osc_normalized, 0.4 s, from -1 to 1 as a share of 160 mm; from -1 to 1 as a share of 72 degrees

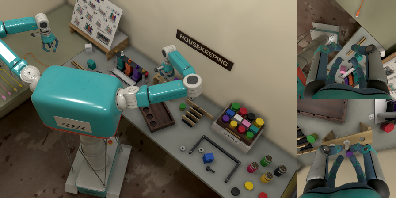R 384 -417 191, 0 -1 -100, 100 0 0, 25, tips 0 -19 123, 19 0 123, 0 19 123, -19 0 123. L 369 321 271, -1 -1 -100, 60 80 -1, 35, tips 0 24 123, 24 0 123, 0 -24 123, -24 0 123. Base. Camera -728 -468 1545, 55 8 -83, 19 -98 4

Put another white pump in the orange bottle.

[0.002, 0.003, -0.185, 0.006, -0.002, 0.000, 0.60, 0.000, 0.000, 0.000, 0.000, 0.000, 0.000, 0.000, 0.000, 0.000, 0.000, 0.000, 0.000, 0.000, 0.000, 0.000, 0.000, 0.000, 0.000, 0.45, 0.000, 0.000, 0.000, 0.000, 0.000, 0.000, 0.000, 0.000, 0.000, 0.000, 0.000, 0.000, 0.000, 0.000, 0.000]
